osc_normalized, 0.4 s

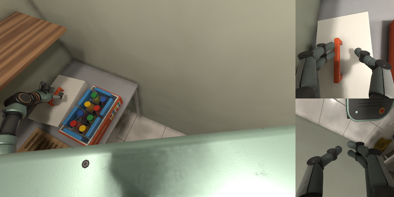R 184 -237 774, 15 0 -99, -1 100 0, 12, tips 0 -15 146, 12 14 147, -12 14 147. L 552 525 914, 63 -7 -77, -40 -88 -25, 45, tips 0 31 145, 12 -30 147, -12 -31 147. Base. Camera 113 -4 1606, 44 -4 -90, -10 -100 0

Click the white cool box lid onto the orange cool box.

[0.002, 0.002, 0.000, 0.000, 0.000, 0.000, 0.81, 0.000, 0.000, 0.000, 0.000, 0.000, 0.000, 0.000, 0.000, 0.000, -0.035, 0.153, -0.093, -0.136, 0.264, 0.144, 0.29, 0.000, 0.000, 0.000, 0.000, 0.000, 0.000, 0.000, 0.000, 0.000, 0.000, 0.000, 0.000]
